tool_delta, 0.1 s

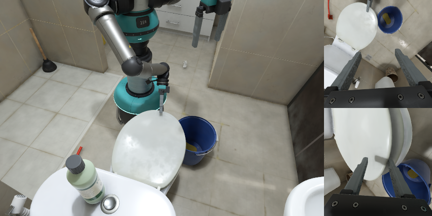R 32 840 699, -2 73 -68, 5 68 73, 47. L 159 335 580, 0 100 0, 88 0 47, 80. Camera 1314, 3 76 65, 100 -4 0

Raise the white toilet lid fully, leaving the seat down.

R503461482503499503498 L500500500
